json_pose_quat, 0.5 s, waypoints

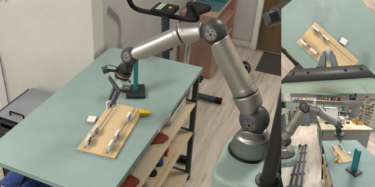R 634 74 167, 29 23 -93, 79 -61 10, 11. Base. Camera -132 1418 1192, 36 -76 -54, -90 -43 1
{"arm": {"position": [0.634, 0.074, 0.167], "rotation": [0.037, -0.878, -0.441, -0.183], "gripper": 0.011}, "base": [0.000, 0.000, 0.000]}

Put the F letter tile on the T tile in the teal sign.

{"arm": {"position": [0.648, -0.036, 0.224], "rotation": [-0.027, -0.967, -0.133, -0.214], "gripper": 0.008}}
